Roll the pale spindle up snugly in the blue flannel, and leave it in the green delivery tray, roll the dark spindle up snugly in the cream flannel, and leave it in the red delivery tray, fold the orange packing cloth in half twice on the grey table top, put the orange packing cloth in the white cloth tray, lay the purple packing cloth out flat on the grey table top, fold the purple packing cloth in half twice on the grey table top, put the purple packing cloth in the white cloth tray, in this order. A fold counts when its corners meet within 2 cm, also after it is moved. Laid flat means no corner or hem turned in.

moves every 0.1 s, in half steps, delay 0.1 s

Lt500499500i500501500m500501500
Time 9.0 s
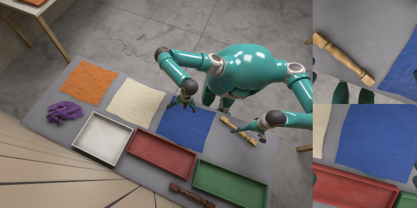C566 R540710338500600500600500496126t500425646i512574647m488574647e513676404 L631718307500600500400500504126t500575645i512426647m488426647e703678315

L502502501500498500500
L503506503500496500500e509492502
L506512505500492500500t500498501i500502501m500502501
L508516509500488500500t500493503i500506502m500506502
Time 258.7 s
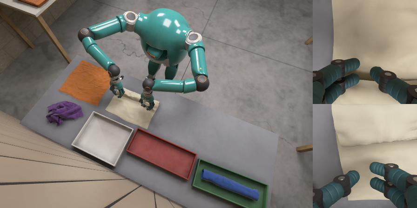C566 R435762387492598484591500459013t500484646i512515647m488514646e393691453 L489761363493598484409500541013t500516645i512485647m488485646e568695372

R500516500515500494500 L501516498515500494500
R501516498515500494500 L500516500513500493500
R501516498515500494500 L500516500513500493500
R498516499513500493500 L500518500513500493500
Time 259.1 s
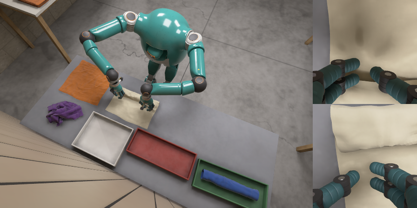C566 R435766387497600495591501459013t500484646i512515647m488514646e395693450 L489764363498600495409500541013t500516645i512485647m488485646e565697372

R500518500512500494500 L500518500512500494500
R502518501511500496500 L500518500511500496500
R503518503511500496500 L502518501511500496500
R500518503509500495500 L502518504509500495500
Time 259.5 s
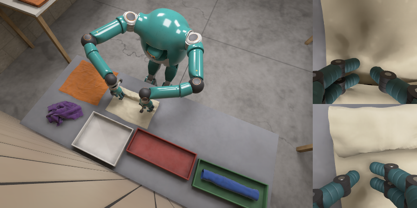C566 R435769387501600504591501459013t500484646i512515647m488514646e397696447 L490768363502600504409500541013t500516645i512485647m488485646e562700372

R500514503508500496500 L502514504508500496500
R504510508505500497500 L502510507507500498500
R506506512 L506506512
R506504515 L507504516
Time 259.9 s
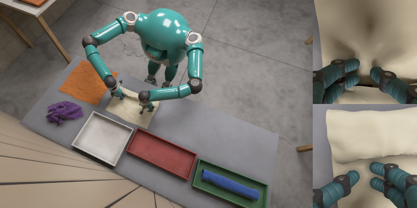C566 R436772388504600509591500459013t500484646i512515647m488514646e398699446 L490771364504599510409500541013t500516645i512485647m488485646e560703372

R507502516 L507502516e506492499
R506502515 L507502513
R504502514 L506498512
R504502511 L504500511
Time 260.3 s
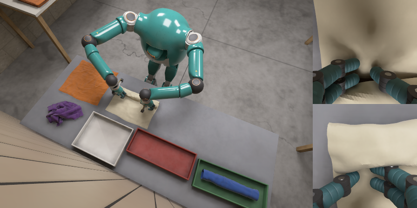C566 R437773392504600509591500459013t500484646i512515647m488514646e397699448 L492771368504599510409500541013t500516645i512485647m488485646e562702372

R504500508 L504500508
hold
L500500503
Ri500500499
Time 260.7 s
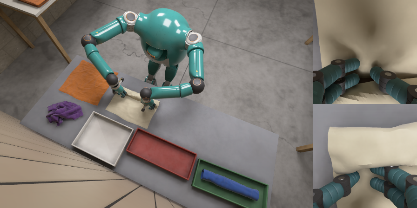C566 R438773393504600509591500459013t500484646i512515647m488514646e396699449 L492771369504599510409500541013t500516645i512485647m488485646e563702372

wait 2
R500498497 L498498496
R498494493 L496496492497500500500
R496490489499500502500i500500501 L496492489
R496488489497498503500e505486494 L496488489496498502500
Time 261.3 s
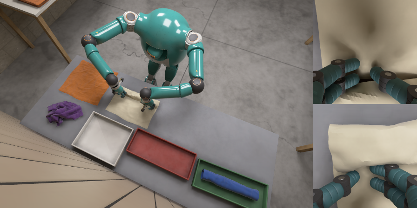C566 R438772392504600509591500459013t500484646i512514646m488514646e396699448 L492771368504600509409500541013t500516645i512485647m488485646e563701372

R498484493492498504500 L498482493492498504500
R500478500488500506500 L500478500488500506500
R502472504485500506500 L500472503485502506500
R502472504485500506500 L500472503484500507500
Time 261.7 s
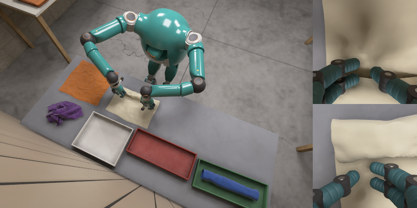C566 R437768391500600503592501460013t500484646i512515647m488514646e396695449 L491767367501600502409500540013t500516645i512485647m488485646e564699372

R502474504484500507500 L502474504484500507500
R502478507484500507500 L505478507484500507500
R506480515482500506500 L506480515484500507500
R508482522481500508500 L508482522482500509500
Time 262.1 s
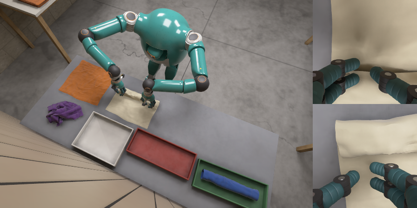C566 R438763392495599490592500460013t500484646i512515647m488514646e393692453 L492761368496599489409500541013t500516645i512485647m488485646e568695372

R510490523482500509500 L511490524484500507500
R510500523487500507500 L512500523485500506500
R507508516489500504500 L509510518491500505500
R504512508 L504514511496500502500
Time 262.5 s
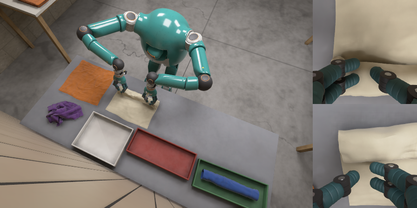C566 R440761397490597478592501460013t500484646i512515647m488514646e391690457 L494760373490597477409500541013t500516645i512485647m488485646e572693372

R502514504 L502514504
R502512501500500500500 L500512500
R500508500 L500506500500500500500
L500502500
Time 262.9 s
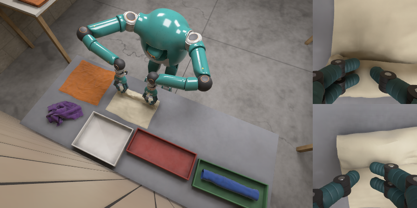C566 R440764398489597477592500460013t500484646i512515647m488514646e390691457 L494762373490597477409500541013t500516645i512485647m488485646e572695372

hold
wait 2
R498502499 L500502500
R498504499 L498504499
R500506497 L498506499
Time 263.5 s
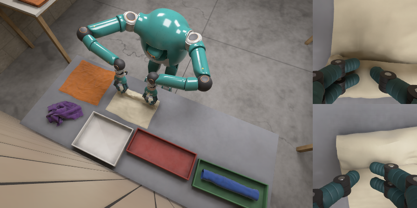C566 R440764398489597477591500460013t500484646i512515647m488514646e390691457 L494763373490597476409500541013t500516645i512485647m488485646e572695372

R501506498 L500506497
R500506500 L501506498
R500506500 L500506500
hold
Ri500501500 Lm500499501
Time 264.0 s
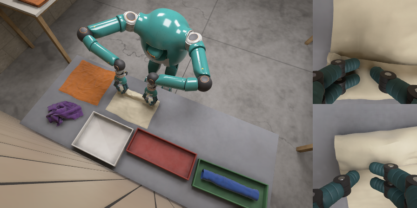C566 R440765397490597476592500460012t500484646i512513646m488514646e390692457 L494764373490597476409500541013t500516645i512485647m488486646e572695372

R497506500
hold
Ri500502501 Lm500499502
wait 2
R498506499i500503502 L498506499
R497506497 L498506496m500498501
R497504495 L497504495
R495504493 L496504492
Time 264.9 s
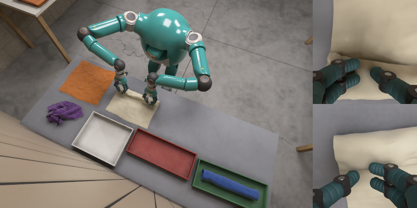C566 R440765397490597476592500460012t500484646i512513646m488514646e390692457 L494763373490597476409501541012t500516645i512485647m488487646e572695372

R493504492i500504502 L496504492m500497502
R493506492 L496504492
R495506493i500504502 L497504495
R497504495 L497504495
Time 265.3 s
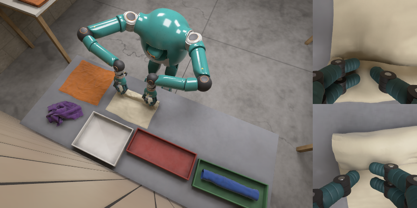C566 R439765396490597476592500460013t500484646i512514646m488514646e391692457 L493763372490597476409500540013t500516645i512485647m488486647e571695372

R497504495 L498506493m500497501
R497506495i500504502 L498506493m500497501
R497506495 L498504493
R497506495 L497504495
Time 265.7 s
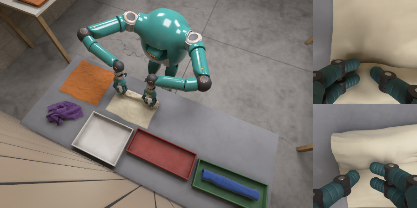C566 R439765395490597476592500460013t500484646i512515647m488514646e391692456 L493763370490597476409500541013t500516645i512485647m488486647e571695372

R498506496 L498506496
hold
L500504500
Lm500498500
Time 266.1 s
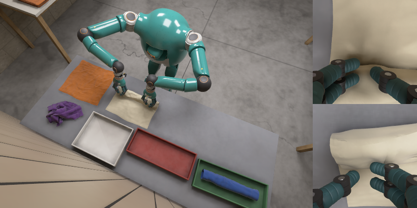C566 R438765393490597476591500460013t500484646i512515647m488514646e391692456 L492763369490597476409500541013t500516645i512485647m488485647e571696372

hold
R500506500 L500504500
R498506499 L500506497
R497506497 L498506496
R498508496i500502501 L498506496
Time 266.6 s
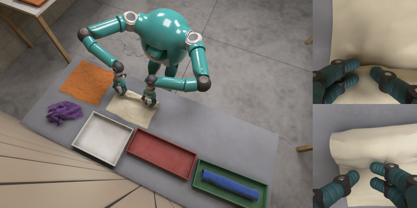C566 R438765393490597476591500460013t500484646i512515647m488514646e391693456 L492764369490597476409500541013t500516645i512485647m488485646e571696372

Ri500502501
R498506499 L500506497m500499501
R497504497 L498504496
R498506496 L498504496
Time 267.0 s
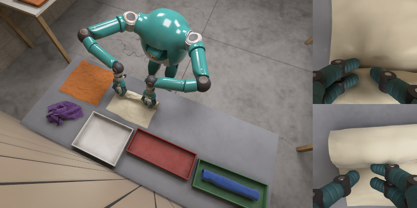C566 R438766392489597477591500460014t500484646i512516648m488514646e391693456 L492765368490597477409500541014t500516645i512485647m488484647e571696372

R500506497 L498504496m500500501
R500506497i500500499 L498504496
R500504497 Lm500501500
R498504499
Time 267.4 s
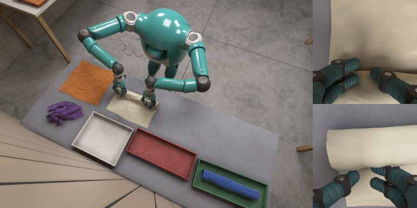C566 R438767392489597477592500460014t500484646i512516647m488514646e391694455 L492765367490597477409500541014t500516645i512485647m488484648e570697372

Ri500499500 L500502500
hold
Lm500501499
hold
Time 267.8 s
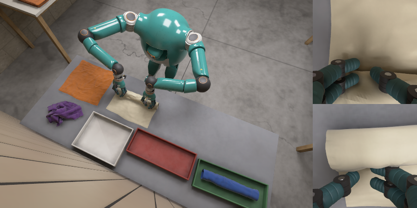C566 R437767392489597477592500460013t500484646i512515647m488514646e391694455 L492766367490597476409500541013t500516645i512485647m488485647e570697372

L498502499
R500502497
R498504496 L498502496
R498504496 L498504496
R500504497 L500504497
R500504497i500499500 L500504497
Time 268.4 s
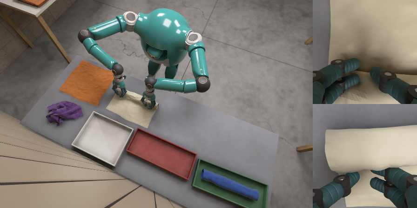C566 R437768391489597477591500460013t500484646i512515647m488514646e392694455 L491766367490597477409500541013t500516645i512485647m488486646e570697372

R500504497 L500504497
R500504497 L498504499
R500504497 L498504499
R498504499 L498504499
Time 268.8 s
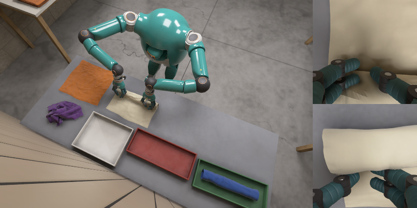C566 R437769390489597477591500460013t500484646i512514647m488514646e392695454 L491767366490597476409500541013t500516645i512485647m488486646e570698372

R498504499 L500504497
R498504496 L500504497
hold
Lm500500501
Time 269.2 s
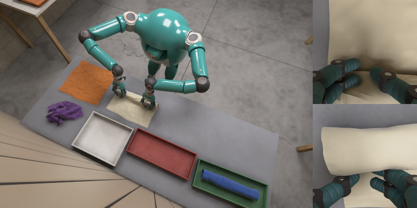C566 R437769390489597477592500460013t500484646i512514647m488514646e392695454 L491768366490597476409500541013t500516645i512485647m488486646e570698372

Ri500501500
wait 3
Lm500500499
hold
hold
R500502500 L498502499
R498504499 L497504497
R500504497 L498504496
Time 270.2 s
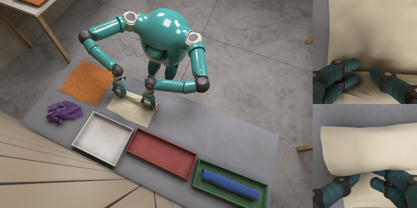C566 R437770390489597477592500460013t500484646i512515647m488514646e392695454 L491768365490597476409500541013t500516645i512485647m488486646e570698372

R500504497 L500504497
R500504497 L500504497
R497504497 L500504497
R497504497 L498504496
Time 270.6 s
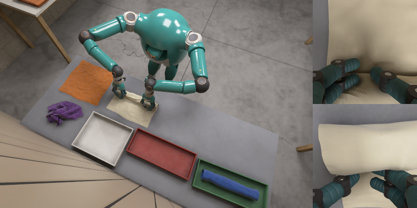C566 R436770389489597477592500460013t500484646i512515647m488514646e392696454 L490769365490597477409500541013t500516645i512485647m488485646e569699372

R498504496 L497504497
R500504497 L497504497
R500504497 L500504497
L500502497
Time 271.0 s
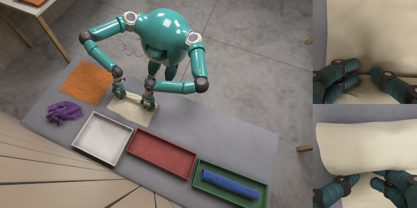C566 R436771388489597477592500460013t500484646i512515647m488514646e392696453 L490770364490597477409500541013t500516645i512485647m488485646e569699372

hold
hold
hold
R498498496 L498500496499500502500
R493498492 L496498492
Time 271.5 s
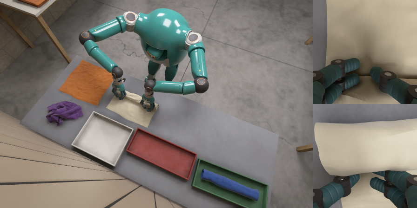C566 R436772388489597477592500460013t500484646i512515647m488514646e392697453 L490770364490597477409500541013t500516645i512485647m488485646e569700372

R493496489 L496496489
R494492488500502500500 L494492488
R496486492 L496488492
R498482496 L498484496
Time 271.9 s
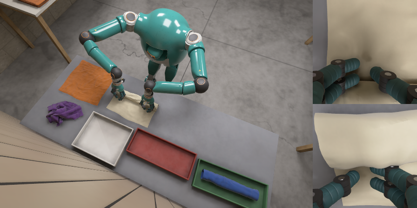C566 R435771386489597477591500459013t500484646i512515647m488514646e393696453 L489769362489597476409500541013t500516645i512485647m488485646e568699371

R500478500 L500478500
R500474500 L500474500
R500474500 L500476500
R500478500 L502478501
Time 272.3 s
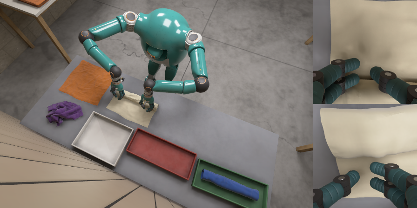C566 R434766385489597477591500459013t500484646i512515647m488514646e393694453 L489764361489596476409500541013t500516645i512485647m488485646e569697372

R502484507 L502482507
R506484512 L504484511
R507486513 L506488515
R507490516 L507490516
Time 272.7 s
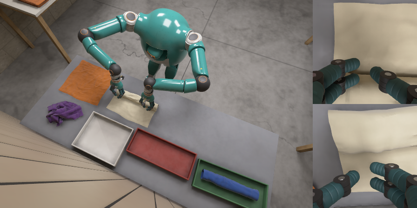C566 R435762387489597477591500459013t500484646i512515647m488514646e392692454 L489760363489597476409500541013t500516645i512485647m488485646e569695372

R506494515e498488506 L507494513
R504496511 L505496509
L503498505
L500500503
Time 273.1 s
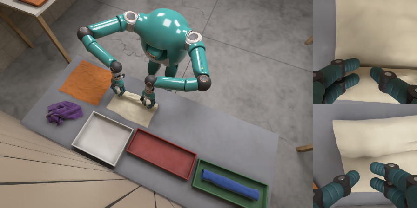C566 R436760390489597476591500459013t500484646i512515647m488514646e392690455 L491759365489596476409500541013t500516645i512485647m488485646e571694372

hold
hold
R503502505 L502502504
R507504511 L504504508
R507506511 L505506509
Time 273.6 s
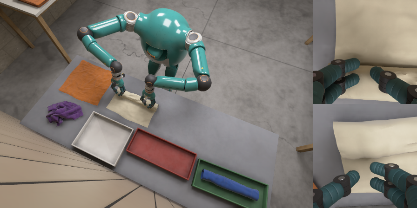C566 R437760390489597477591500459013t500484646i512515647m488514646e392690455 L491759366489597476409500541013t500516645i512485647m488485646e571694372

R504508508 L504506508
R502508504498498499500 L502508504
R502508501 L500510503
R500510500 L499512502
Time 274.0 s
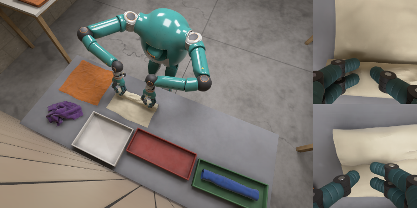C566 R438762392489597477591500459013t500484646i512515647m488514646e391691456 L492760368489596476409500541013t500516645i512485647m488485646e571695372

R500512500 L500512500
R500508500
hold
R500500500 L500500500
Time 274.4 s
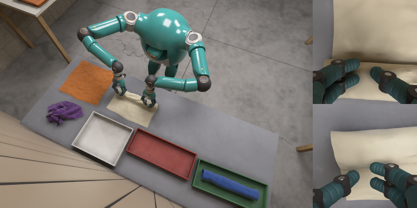C566 R438764392490597476591500460013t500484646i512515647m488514646e391692456 L492762368489597476409500541013t500516645i512485647m488485646e571696372

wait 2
R500502500 L500502500
R498504499 L500504500
R498506499 L498506499
R500506497 L500506497
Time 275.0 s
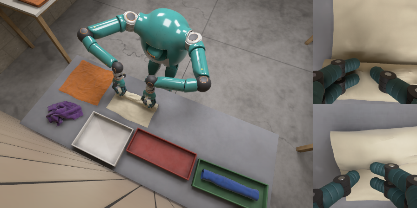C566 R438764392490597476591500460013t500484646i512515647m488514646e391692456 L492763368489597476409500541013t500516645i512485647m488485646e571696372

R501506498
R500506500 L500506500
hold
Lm500499501
R499506502
Lm500499502
hold
Ri500502502
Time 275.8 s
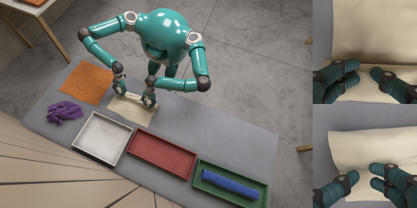C566 R438765391490596476591499460012t500484646i512513646m488514646e391693456 L491763367489596476409500541013t500516645i512485647m488486646e571696372

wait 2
R497506500502500501500i500503502 L498506499m500498501
R497506497 L498506496
R497506495 L497504495
R497506495 L497504495
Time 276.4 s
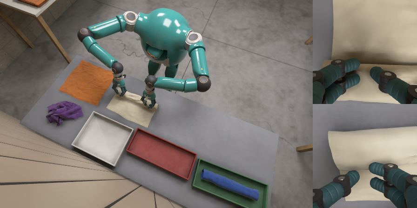C566 R438765391490596476591499460012t500484646i512513646m488514646e391693456 L491763367490596476409500541013t500516645i512485647m488486646e570696372

R497504495i500504502 L498504493
R495504493 L496504492
R495504493 L496504492m500498502
R497504495i500504501 L497504495m500497502
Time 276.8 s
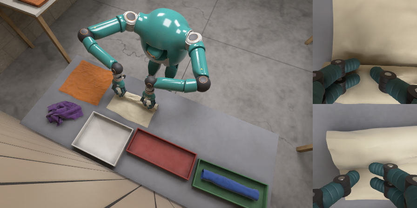C566 R437765390490597476591500460012t500484646i512514647m488514646e392693455 L491763366490597476409500541013t500516645i512485647m488486646e570697372

R497506495i500504501 L497504495
R497506495 L498506493
R497504495i500504501 L498506493
R498506496 L498504496m500497501
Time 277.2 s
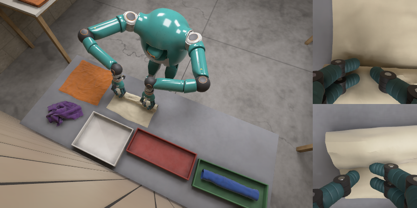C566 R436765389490597476591500460013t500484646i512514647m488514646e392693455 L490763365489597476409500541013t500516645i512485647m488486647e570697372

R498506496 L498504496
hold
Ri500504502
Lm500497500
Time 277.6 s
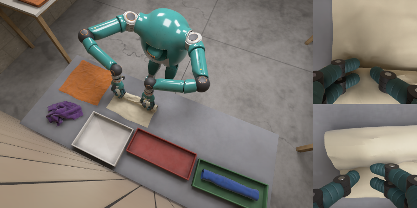C566 R436765388490597476591500460013t500484646i512515646m488514646e392693454 L490763364489597476409500541013t500516645i512485647m488486647e569697372

hold
Ri500502501 L500502500m500498500
R501506498 L500504497
R500506497 L498506496m500499500
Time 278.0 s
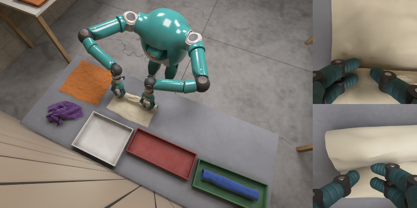C566 R436765388490597476591500460014t500484646i512516647m488514646e392693454 L490764364489597476409500541014t500516645i512485647m488484647e569697372

R498506496i500501501 L497506495
R498504496i500501500 L498504496
R498504496 L498504496m500501500
R498504496i500500499 L498504496
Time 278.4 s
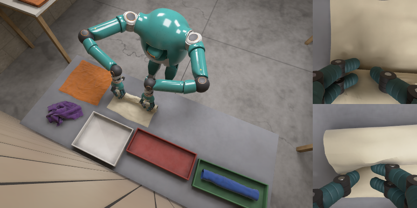C566 R435766387490597476591500460014t500484646i512516648m488514646e392694454 L489765363489597476409500541014t500516645i512485647m488484647e569698372

R498506496 L498506496
R498508496i500499500 L498506496m500501500
R498508496
R500506497 L498504499m500501500
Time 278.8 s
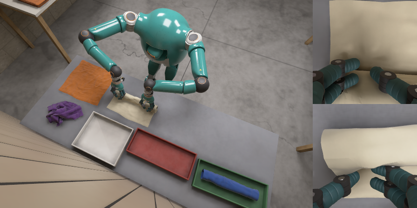C566 R435767386490597476591500460014t500484646i512516647m488514646e392695454 L489765362489597476409500541014t500516645i512485647m488484647e569698372

Ri500499500
Lm500501500
hold
hold
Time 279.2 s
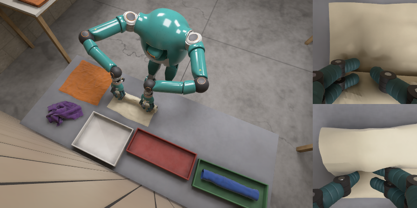C566 R435768386490597476591500460013t500484646i512515647m488514646e393695453 L489766362489597476409500541013t500516645i512485647m488485647e568698372

R498502499 Lm500501500
R498504496 L500502497
R498504496 L499506494
R498504496 L498506496
R498506496 L498506496
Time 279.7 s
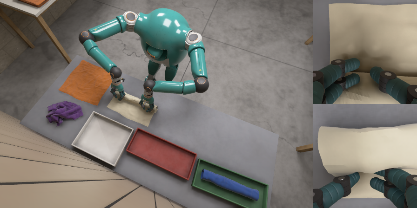C566 R435769385489597476591500460013t500484646i512515647m488514646e393695453 L489766361489597476409500541013t500516645i512485647m488486647e568699372

R498506496 L498506496
R500506497 L498506496
R500506497 L497506497
R498506496 L497506497
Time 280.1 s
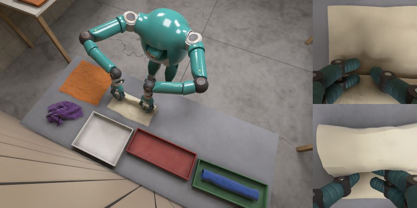C566 R434770384489597476591500460013t500484646i512515647m488514646e393696453 L488768360489597476409500541013t500516645i512485647m488486647e568699372

R498506496 L498506496
R498506496 L498504496m500499500
R498506496 L498504496
R498504496 L498506496
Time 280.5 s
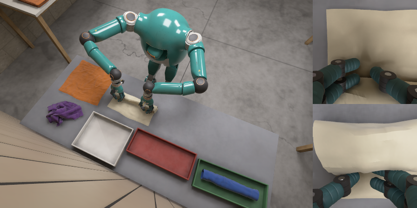C566 R434771383489597476591500460013t500484646i512515647m488514646e393697452 L488769359489597476409500541013t500516645i512485647m488486647e567700372

R498504496 L498506496
R498504496 L498504496
R498506496 L498504496
R498504496 L498504496
